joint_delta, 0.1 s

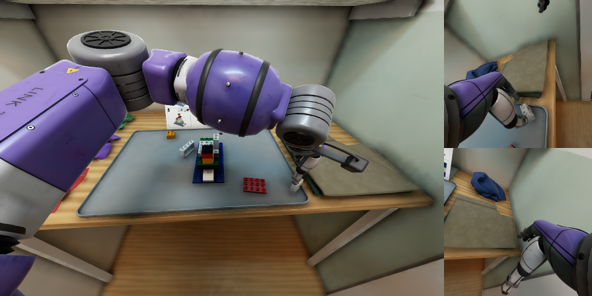R joints 130 77 -72 116 -106 84 -134, 514 -335 166, 0 0 -100, 99 -14 0, 96, tips 15 -12 123, 21 106 124, 4 106 125, -13 107 122. L joints 140 19 -102 109 65 -63 70, 517 -75 70, 0 1 -100, -88 47 0, 24, tips 15 -20 124, 15 -74 125, 7 -44 74, -10 -40 66. Torso joints 276. Base. Head 21 39. Camera 205 30 368, 72 27 -63, 35 -94 0

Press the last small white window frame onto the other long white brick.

L499501500501497501503499t500500500i500500500m500500500r500500500
